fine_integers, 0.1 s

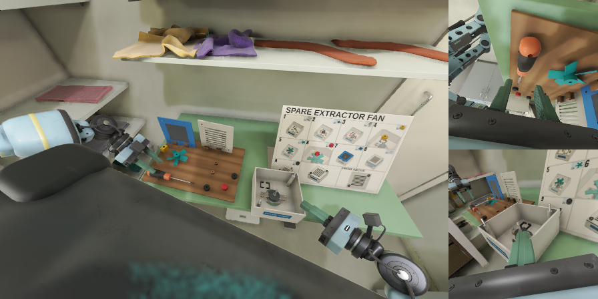R 388 -126 950, 47 84 -26, 87 -49 0, 0. L 321 421 941, 10 -65 -76, 99 16 0, 40. Base. Camera 115 32 1418, 61 27 -74, 41 -91 0
38781,-12553,94962,-18054,-10611,-13921,0,32117,42054,94124,16382,19286,-6157,4023,0,0,0

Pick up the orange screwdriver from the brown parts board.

38830,-12556,94796,-18108,-10628,-13866,0,32065,41398,92942,16394,19282,-6170,4023,21,-1,0
